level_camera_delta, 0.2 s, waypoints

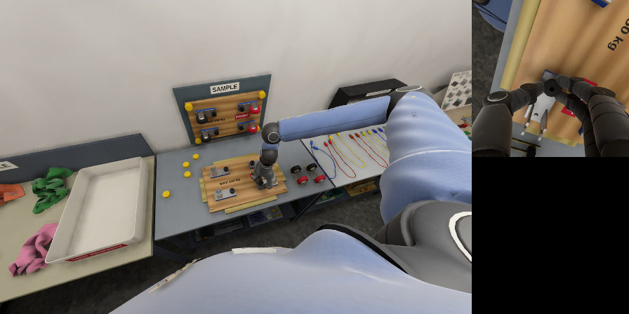R 143 796 428, 0 100 0, -60 0 80, 17, tips 0 -20 176, 15 19 178, -15 18 178. Camera 857, 0 79 61, 100 0 0

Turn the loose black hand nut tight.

R499499499501561500485t500515494i500488496m500488496
